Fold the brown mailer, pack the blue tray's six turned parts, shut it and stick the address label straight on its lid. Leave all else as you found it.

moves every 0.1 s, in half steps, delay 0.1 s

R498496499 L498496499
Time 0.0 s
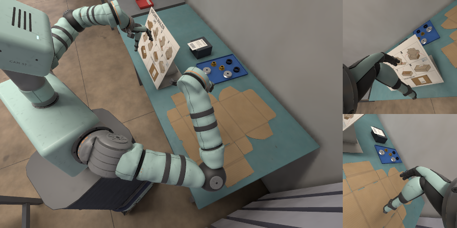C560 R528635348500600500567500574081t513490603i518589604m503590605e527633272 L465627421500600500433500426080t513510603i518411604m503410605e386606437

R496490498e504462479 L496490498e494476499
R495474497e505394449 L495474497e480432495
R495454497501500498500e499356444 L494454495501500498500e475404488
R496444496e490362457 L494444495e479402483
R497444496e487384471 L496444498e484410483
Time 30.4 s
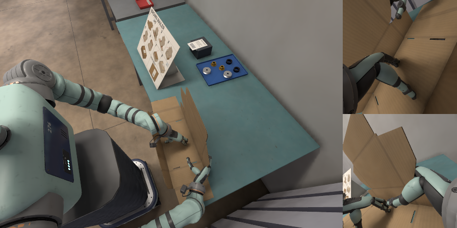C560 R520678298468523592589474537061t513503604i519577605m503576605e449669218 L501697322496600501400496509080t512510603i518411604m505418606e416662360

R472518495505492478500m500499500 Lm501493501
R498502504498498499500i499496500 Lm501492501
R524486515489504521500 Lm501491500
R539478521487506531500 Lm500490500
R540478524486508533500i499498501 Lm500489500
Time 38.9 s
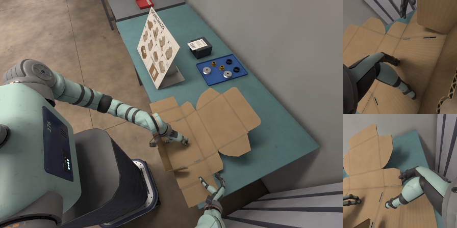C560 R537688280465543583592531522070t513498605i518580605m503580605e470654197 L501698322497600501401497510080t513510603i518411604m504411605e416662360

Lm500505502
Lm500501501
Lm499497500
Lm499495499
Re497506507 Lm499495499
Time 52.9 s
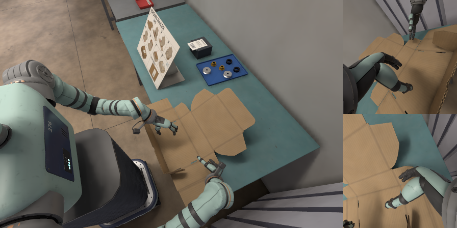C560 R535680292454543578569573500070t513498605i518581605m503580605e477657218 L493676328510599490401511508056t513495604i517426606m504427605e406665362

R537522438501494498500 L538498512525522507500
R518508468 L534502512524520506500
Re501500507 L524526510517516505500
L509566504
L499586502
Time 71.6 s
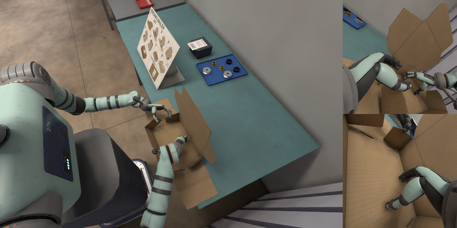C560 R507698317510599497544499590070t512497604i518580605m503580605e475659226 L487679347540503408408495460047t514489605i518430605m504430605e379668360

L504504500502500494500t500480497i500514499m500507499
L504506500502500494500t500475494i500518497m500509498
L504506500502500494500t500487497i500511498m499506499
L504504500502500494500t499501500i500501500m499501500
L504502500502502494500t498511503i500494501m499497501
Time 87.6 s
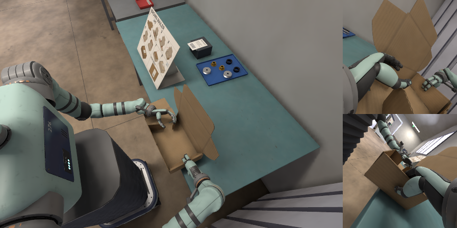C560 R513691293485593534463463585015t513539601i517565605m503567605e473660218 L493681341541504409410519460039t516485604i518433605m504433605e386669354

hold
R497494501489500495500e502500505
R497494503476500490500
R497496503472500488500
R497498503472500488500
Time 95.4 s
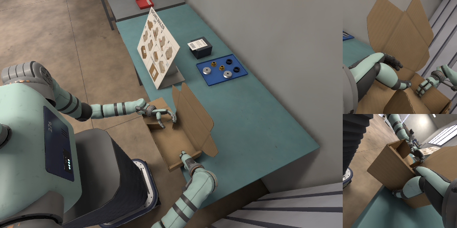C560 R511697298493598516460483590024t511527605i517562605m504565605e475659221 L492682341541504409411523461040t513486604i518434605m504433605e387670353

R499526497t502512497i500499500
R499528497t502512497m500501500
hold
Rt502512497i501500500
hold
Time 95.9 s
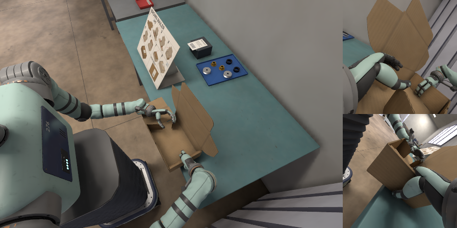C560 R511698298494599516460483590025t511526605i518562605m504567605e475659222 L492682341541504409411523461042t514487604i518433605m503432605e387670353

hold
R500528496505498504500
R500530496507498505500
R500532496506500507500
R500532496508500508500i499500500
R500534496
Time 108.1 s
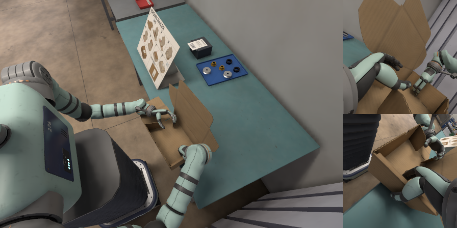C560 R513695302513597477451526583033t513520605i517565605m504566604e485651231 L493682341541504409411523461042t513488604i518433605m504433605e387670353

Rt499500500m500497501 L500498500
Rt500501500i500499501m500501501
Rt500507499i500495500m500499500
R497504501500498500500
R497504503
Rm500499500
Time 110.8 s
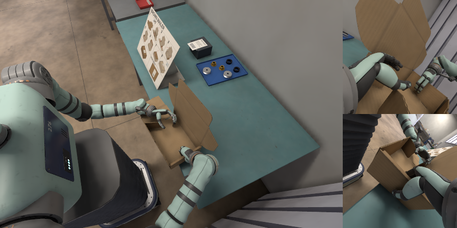C560 R512694303499600500448499585018t513528604i518558605m504559604e483653227 L493682341541504409411523461043t513488604i518433605m504432605e387670353

R496498500500506500500t501516495i499489497m500496499
R495498496500506500500t501517494i499488497m500495499
R498498490500506500500t501518494
R500498485500508500500t502518493i500487496m500494498
R502498481500510500500t503519493i500486496
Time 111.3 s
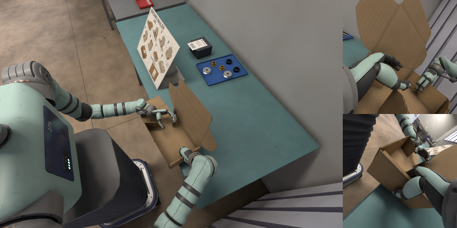C560 R512694301499600501452499588016t512530604i517558605m504559605e481655225 L493682341541504409411523461043t513488604i518433605m504432605e387670353

R502498481500510500500t503519492i500484495m500492497e488508486
R500498485500508500500
R498498490t503519492i499484495m500492498
Rt504520491i499484495m500492498
hold
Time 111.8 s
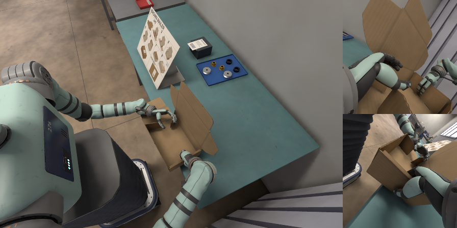C560 R512694298499600501458499591010t512533603i518554604m504556604e479656222 L493682341541504409411523461042t514488604i518433605m504433605e387670353

Rt504522490i499484494m500492498
hold
hold
Rt504521490i500485494m500494498
hold
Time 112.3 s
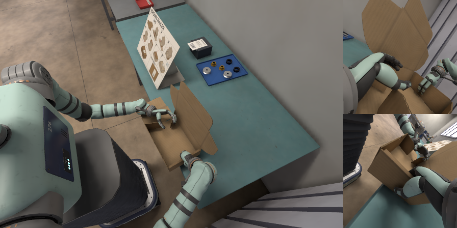C560 R512694298499600501458499591004t513535603i517551604m504553604e479656222 L493682341541504409411523461042t514488604i518433605m504433605e387670353

R500496500502500501500t503518491i500487495
R499498502511494505500t502513494i499491497m500496498
R498500504519488510500t502509496i499493498m500497499
R498502504519490510500t502507498i499495499m500498500
R498504504517494507500t501505499i499496499m500499500
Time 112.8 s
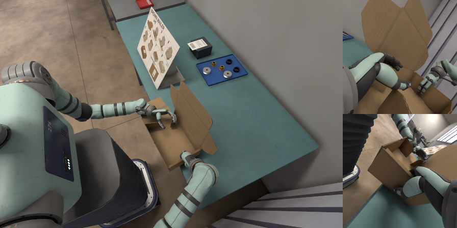C560 R512695298494599510453488588005t514535603i518552604m503553604e479656223 L493682341541504409411523461042t514488604i518433605m504432605e387670353

R497508501511498505500t500504499
R497512501507500505500t500503499i500497499m500500499
R497516501
R497518501t500503499i500498500m500501500
R497516501
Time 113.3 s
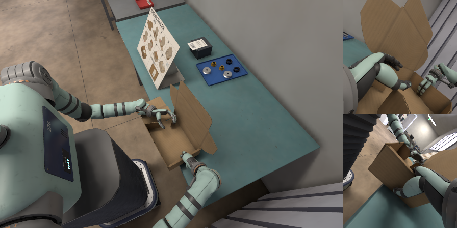C560 R512697299490598518453480586007t513533604i518551604m503553603e478657224 L493682341541504409411523461042t514488604i518433605m504432605e387670353

R498518499i500499500m500501501
hold
Rt500505499
hold
hold
R497510501496498498500t500510497i500496499m500499500 L500492500496500505500t499501500
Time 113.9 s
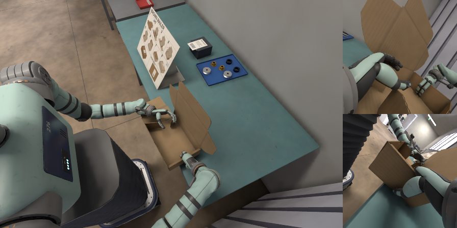C560 R512697299490598518453480586008t513532604i518551605m503554604e478657224 L493682341541504409411523461042t514488604i518433605m504432605e387670353

R497504503494498498500t501516493i499492497m500497499 L500486500493500510500t499504500i500497500m500497500
R495498507494500498500t501516493 L502484501493500510500t499506500i500495500m500495500
R495494507493500497500t501517493i499490497m500496499 L498482506493500510500t500506500i500494500m500494500
R496490505492500494500 L483484525495500507500
R496486500492500494500t502515494i500489496 L467488547t500503500
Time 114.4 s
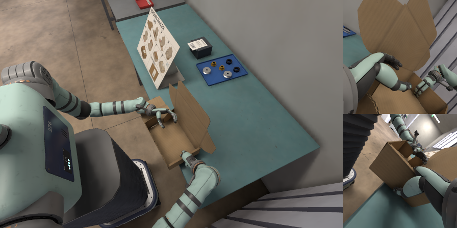C560 R512697300492599512452485586005t513535603i517552605m503553604e479656224 L493679342541503409409513460053t513493604i518428605m503427605e383668358

R496488498493500495500m500496498 L458490558
R498488499493500495500 L451490559t500501500
R498490499491500496500 L438492554497494501500
R497490501491500496500 L423496543496488505500
R497490501492500494500 L410506523493478506500
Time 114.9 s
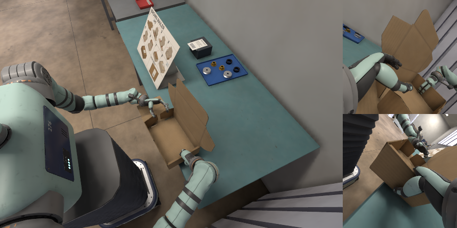C560 R512694300496600505451494587005t513535603i517552605m503553604e481655224 L479677357544502410411511456056t513495604i518426605m503426605e369665362

R498490499492500494500 L405516503491470507500
R501492494 L404522496490466509500
R502494490496502498500 L408526498490468509500
R504498486498506499500 L429552509494480504500
R505500483498506499500 L452572521497492501500
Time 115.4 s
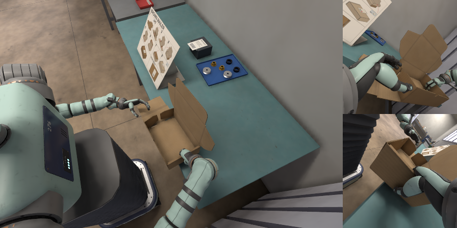C560 R512692299499600501452499588005t513535603i517552605m503553604e481654222 L454683360567501425425500433056t513495604i518426605m503426605e348662342

R508500482498508499500 L475550518
R508498482500508500500
R506498481500508500500e490506487 L498500499
R504496480498508499500
R502498486498506499500
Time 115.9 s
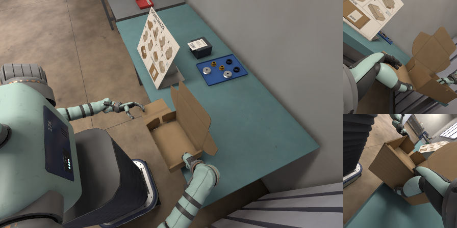C560 R514693294499600501459498591005t513535604i517552605m503553604e480655218 L450692363568500426426500432056t513495604i518426605m503426605e350663341

R502498490498504499500
hold
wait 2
Rt501507497i500494498m500497499
R498496499t500501500i500500501m500499500
Rt500499500i500501500m500501500
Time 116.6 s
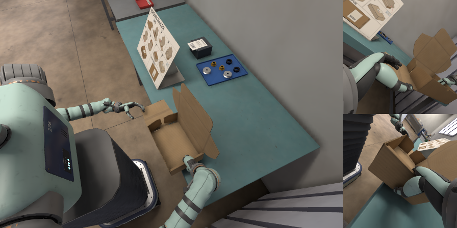C560 R515693292499600501461499592006t513534604i518552605m503554604e479655217 L450692363568500426426500432056t513495604i518426605m503426605e350663341

Rt500499500i500502500m500502500
Rt500498500i500502500m500503500
Rt500498500i500503500m500503500
Rt500487500i500508500m500508500
Rt500487500
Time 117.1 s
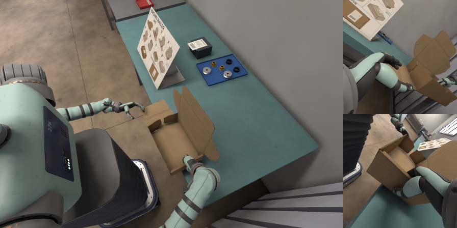C560 R515693292499600500461499592012t512532604i518555605m503557605e479655217 L450692363568500426426500432056t513495604i518426605m503426605e350663341

Ri500505500m500504500
Rt500494500i500501500m500500501
Ri500499500m500498500
hold
hold
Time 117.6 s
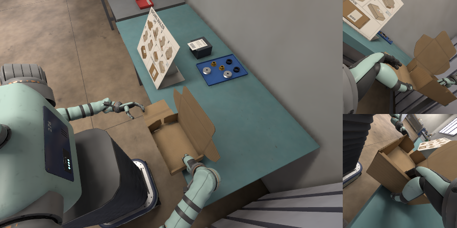C560 R515693292499600500461499592029t512519604i518560605m503561605e479655218 L450692363568500426426500432056t513495604i518426605m503426605e350663341

R498496499
R499476497
R499440497
R500424500501504498500
R499428506501508498500
R497448516502516496500e506494502
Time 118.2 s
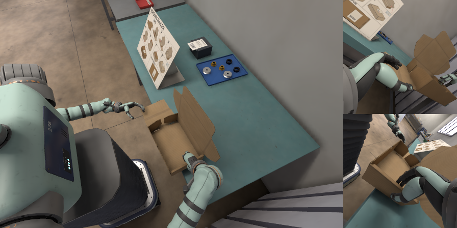C560 R515679293500600501464500593029t512519604i518560605m503561605e484650215 L450692363568500426426500432056t513495604i518426605m503426605e350663341

R495476528503526493500
R491498537502530490500
R486512544501526492500
R481530550502518494500
R476552555
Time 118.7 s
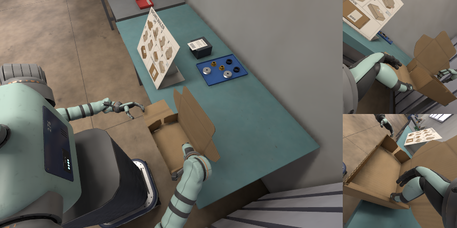C560 R512680304507600501486500599029t512519604i518560605m503561605e479655221 L450692363568500426426500432056t513495604i518426605m503426605e350662341

R479572543
R487586521e462528523
R494574504e467522512
R496546498
R499520497
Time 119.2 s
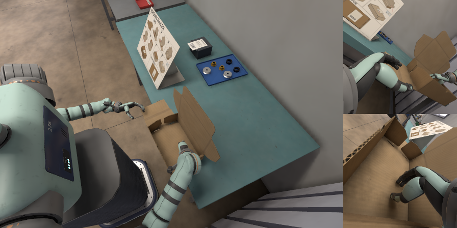C560 R510698310507600502487499599030t512518604i518560605m503561605e472661227 L450692363568500426426500432056t513495604i518426605m503426605e350662341

hold
Rt501500501
Ri501501501
hold
Ri501502501 L494512482500496500500
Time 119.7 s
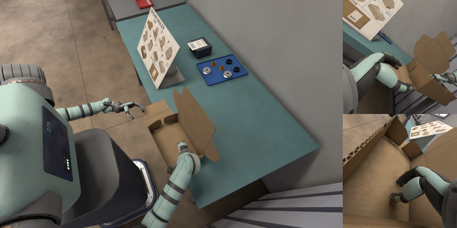C560 R510698310508600502487499599029t512518605i518560605m503561605e472661227 L450692363568500426426500432056t513495604i518426605m503426605e350663341

Rt502499500 L482542451500488500500
L488556436500486500500
L515550444
Ri500503500 L538534466
L548512494
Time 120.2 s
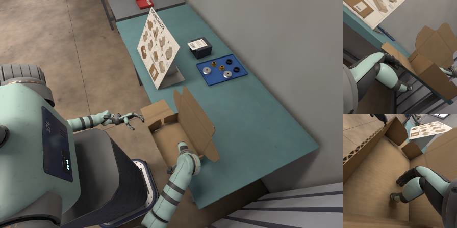C560 R510698310508600502487499599029t512519604i518560605m503561605e472661227 L453704350573499432432500427056t513495604i518427605m504426605e356665328

L540494508
L518482508
Rt502499501i500503501 L505474504
Rt501502500i500500501 L505474504505502498500
Rt501506499i500497500m501498500 L508480508511508494500
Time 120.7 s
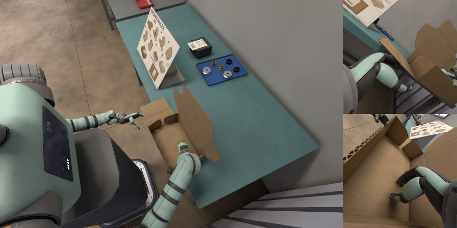C560 R510698310508600502487499599029t512519604i517560605m503561605e472661227 L457700352572500431431502428056t513495604i517427605m503426605e358666330

Rt501509498i500494499m501497500 L509486510517512490500
Rt501508499i500495499 L511488511522514490500
Rt501504500i500497500m500499500 L511488509524516489500i501498500
Rt500498501i500499500m500501500 L510488507525518487500i501497500
L511488505525518487500e515504541
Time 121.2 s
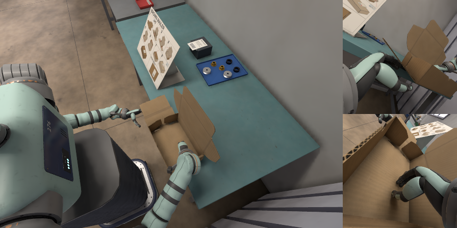C560 R510698310508600503487498599021t513525603i517558605m504558605e472661227 L459698354563508422423522440055t513495604i517428605m503426605e362667338

Rt500496500i500501500 L513488505524516489500
Rt500495501 L513488505524516489500i502496500
Rm500501500 L511488505519512491500
Rt500495501 L506492502510506496500i502496500
Rt500494501 Li502495500
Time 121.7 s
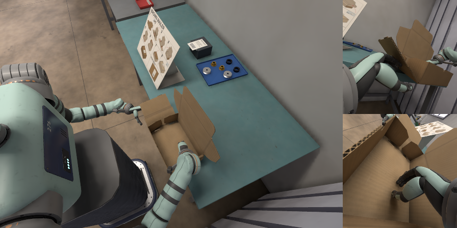C560 R510698310507600502487499599022t513525603i517558604m504560605e472661227 L461696356554518418419539455055t513495604i518428606m503426605e365668346

Ri501502501
hold
Li501496499
L505492504506506496500
L508482512519514491500
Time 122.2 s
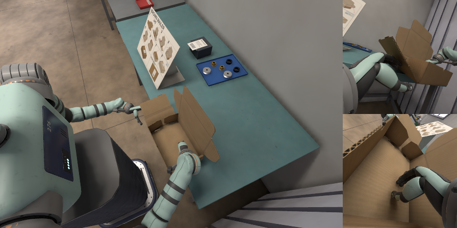C560 R510698310508600503487498599024t513523603i518559604m504560605e472661227 L461696356553519417419540457056t513495604i518426605m503426605e366668347

L510476517527518488500
L513472516527520488500i500497500
L513470514528520486500
L514470513528518486500
L515470511528518486500
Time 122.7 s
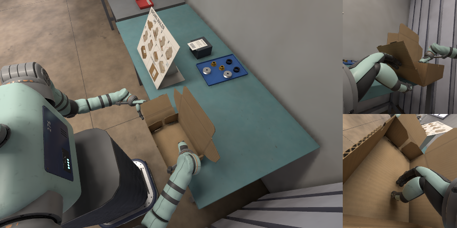C560 R510698310507600503487498599024t513523603i518558604m504560605e472661227 L464689361541536416420559487057t513495604i518425605m503426605e371667359

L516468509528520486500
L517468507528518486500i501499500
L518468503527518488500
L520470500527518488500
L523474497528520486500i500499500
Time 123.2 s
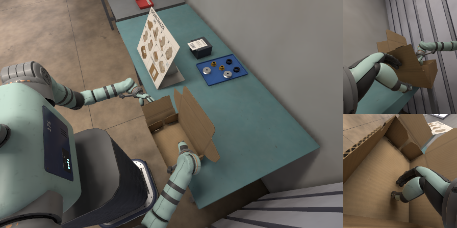C560 R510698310507600503487498599024t513523603i518558604m504560605e472661227 L468683363532552421428568515056t513495604i518426605m503426605e377664369

L524476495528520486500
L525478493527518488500
L525478491528518486500
L526478489528518486500
L525480487529518488500
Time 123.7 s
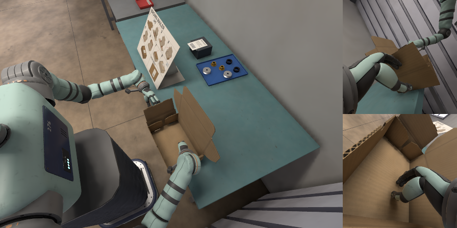C560 R510698310507600503487498599024t513523603i518558604m504560605e472661227 L476678361526569433444568548056t513495604i518426605m503426605e386661375

L523480486527518488500
L520480484528518486500
L519480480528518486500i499499500
L519480476524516489500
L520482469516512494500
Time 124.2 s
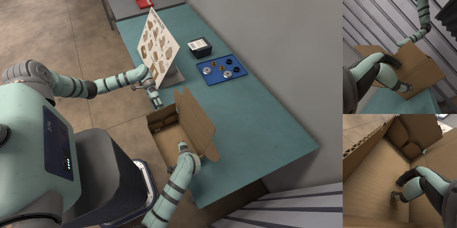C560 R510698310507600503487498599024t513523603i518558604m504560605e472661227 L481674358526580446461560570056t513495604i517425605m503427605e394659379

L520488463508506497500i500501500
L521500457
L521514455503500499500
L521526457
L516534463506500502500i501497500
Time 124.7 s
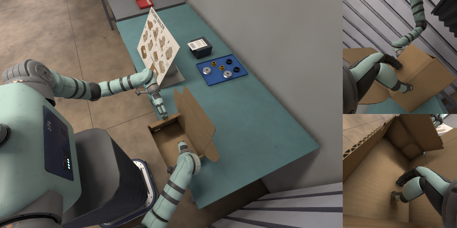C560 R510698310508600503487499599024t513523603i518558604m504560605e472661227 L487677347525582449464557574055t513495604i517427605m503427605e399661375

L513540471512500507500
L510538481514500508500i500499500
L506532492513500505500
L503522497509498504500m500499501e505504489
hold
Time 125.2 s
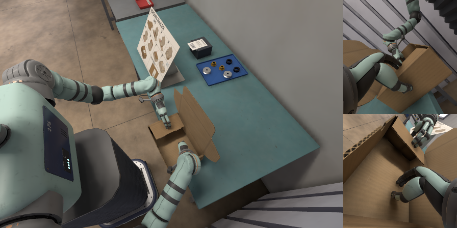C560 R510698310507600503487498599024t513523603i518558604m504560605e472661227 L489685344521588457461548579057t513495604i518426605m504426605e402662371

L501500498502500501500i500501500
hold
L501500498
L501502498504500502500t500492500i500505500m500502500
L500506500511500505500
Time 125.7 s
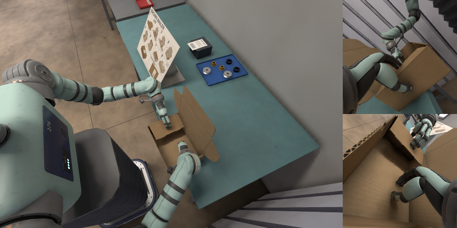C560 R510698310507600503487498599024t513523603i518558604m504560605e472661227 L489686344521589458461546579056t513495604i518426605m503425606e402662371

L500508500515500506500i500505500m500503499
L500510500516500509500t500494500i500506500m500504499
L500510500516500509500t500495500i500507500m500505500
L499510502515500506500t500495500
L499510502515500506500t500495500i499507500m500504500
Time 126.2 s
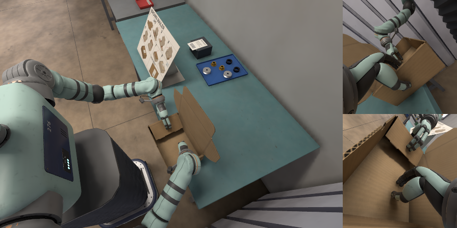C560 R510698310507600503487498599024t513523603i518559604m504560605e472661227 L488689345514595472458531585044t513487605i518431605m504430605e403660373

L499508502516500509500i499506500m500504500
L497508501516500509500t500496500i499507500m500504500
L497510503516500509500t500496500m500504500
L498510504517500507500t500495499i500505500
L499508502517500507500t500495499i500505500m500503500
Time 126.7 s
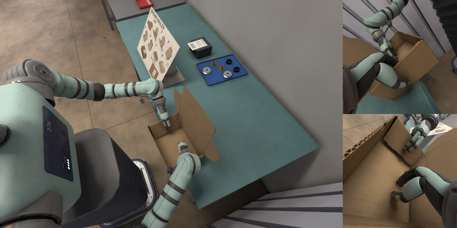C560 R510698310507600503487498599024t513523603i518559604m504560605e472661227 L488692346507599485456516588034t513482604i517436605m504435605e405659376

L497506503512500507500t500495499i500506499m500503499
Lt500495499i500506499m500504499
L499500502t500494499i500507499
Lt500494499i500507499m500503500
R500498500500500500500 Lt500494499i500507499m500503500
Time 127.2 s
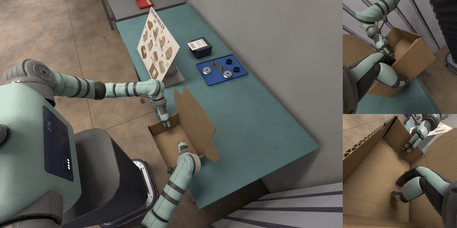C560 R510698310507600503487498599024t513523603i518559605m504560605e472661227 L487693347504599491456510589023t513476603i518441605m504439604e406658376

Lt500493499i500507499m500504500
Rt500497501 Lt500492498i500508499m500504500
Lt501490497i500509498m500504499
Lt501488497i500510498m500504499
Lt501487496i499511497m500505499
R498504495498500499500 Lt501486496
R498510490497500497500 L496498498t501484495i499512497m500505499
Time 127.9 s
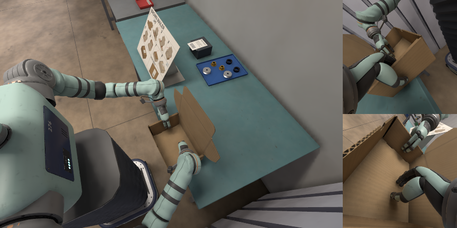C560 R510698310508600502487499599027t513521604i518560605m504560605e472661227 L487692347504599490456510589020t513475603i517443605m504442605e406658376

R498512490 L495498502t501483494i500513496m500506498
R499512493498498499500 L497498503502500501500t502482494i500514496
L498500506t502482494i500515496m500507498
Ri500498500 L498500506502500501500t502481493i500516495
Rt500498500 Li499517494m500509497
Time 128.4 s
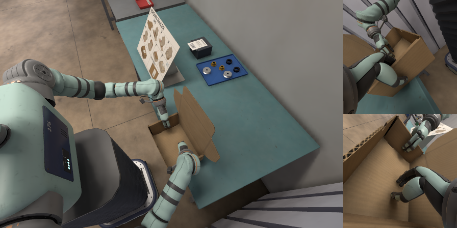C560 R510698310509600503486499599027t513521604i518562605m504560605e472661226 L487692347504599491456510589018t513473603i518442605m503442605e406658377

Rt500499500i500497500 L496500505t502480492i499518494
L496500505502500501500t503480492i499519494
Rt500501500i500496500m500499500 Lt503479491i500520493m501510496
Ri500495500
Lt503477490i499521493m501511496
Ri500496500
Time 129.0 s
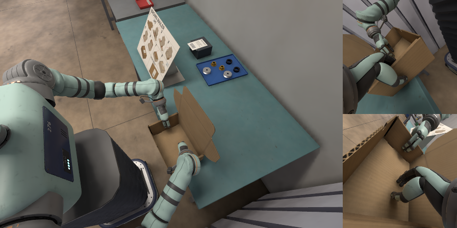C560 R510698310509600503486498599027t513522604i518562605m504559605e472661226 L487692347504600491456510589018t513472603i518442605m504442605e405658377

Rt500499501
Ri500497500 L499500502504500502500
Rt500498501m500501501 L499502502507500503500
L500504500507500503500
L500504500507500503500
